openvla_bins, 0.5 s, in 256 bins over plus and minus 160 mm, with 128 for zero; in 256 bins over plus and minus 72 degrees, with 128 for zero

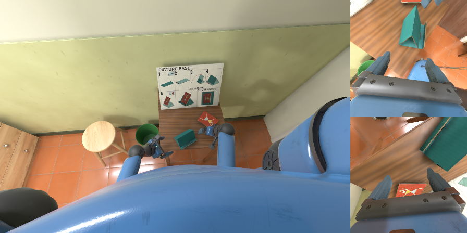R 206 109 936, -19 19 96, -95 -27 -14, 94. L -53 174 882, 59 1 81, 52 76 -38, 94. Base. Camera 1701, 0 -45 -89

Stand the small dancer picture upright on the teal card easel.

152 103 140 111 140 198 255 128 128 128 128 128 128 255 128 128 128
